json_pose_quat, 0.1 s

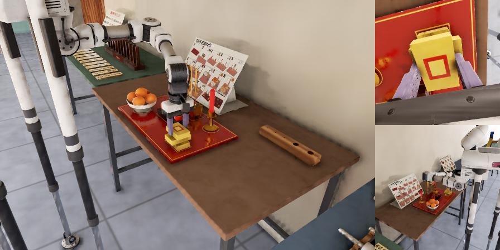R 408 -414 81, 0 0 -100, -95 30 0, 54. Base. Camera -285 -1015 631, 68 54 -50, 63 -78 1
{"arm": {"position": [0.408, -0.414, 0.081], "rotation": [0.001, 0.590, -0.808, -0.001], "gripper": 0.054}, "base": [0.000, 0.000, 0.000]}

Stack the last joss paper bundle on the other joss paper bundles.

{"arm": {"position": [0.408, -0.415, 0.078], "gripper": 0.072}}
